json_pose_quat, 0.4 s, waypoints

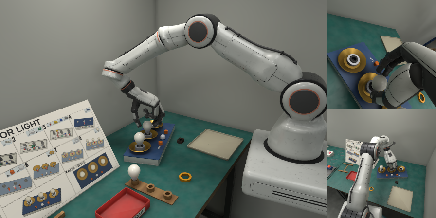R 656 -134 106, 1 0 -100, -81 -59 -1, 53, tips 21 29 176, 34 103 178, 9 104 178, -14 57 92, -31 56 82. Base. Camera 151 775 594, 39 -84 -37, -91 -41 -1
{"arm": {"position": [0.656, -0.134, 0.106], "rotation": [0.003, -0.891, 0.453, -0.002], "gripper": 0.053, "thumb": [0.021, 0.029, 0.176], "index": [0.034, 0.103, 0.178], "middle": [0.009, 0.104, 0.178], "ring": [-0.014, 0.057, 0.092], "little": [-0.031, 0.056, 0.082]}, "base": [0.000, 0.000, 0.000]}

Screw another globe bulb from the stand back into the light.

{"arm": {"position": [0.657, -0.132, 0.106], "rotation": [0.001, -0.998, 0.060, -0.002], "middle": [0.009, 0.103, 0.178], "ring": [-0.014, 0.057, 0.094], "little": [-0.030, 0.055, 0.084]}}
